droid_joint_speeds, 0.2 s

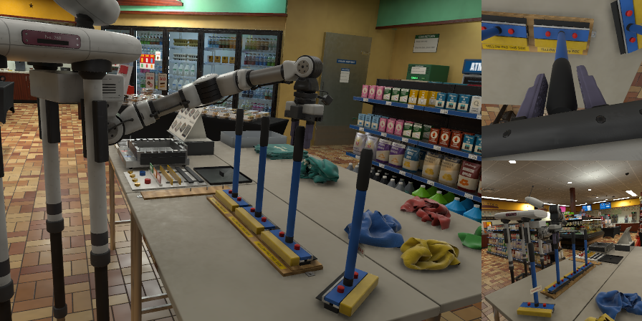R joints 31 114 92 53 69 103 -78, 561 -545 370, -1 0 -100, -13 -99 0, 40. Torso joints 679. Base. Camera -419 -1160 583, 73 64 -24, 66 -74 6

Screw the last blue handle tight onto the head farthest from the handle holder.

[0.02, 0.08, 0.17, -0.03, -0.16, -0.05, -2.13, 0.63, 0.000, 0.000, 0.000, 0.00]
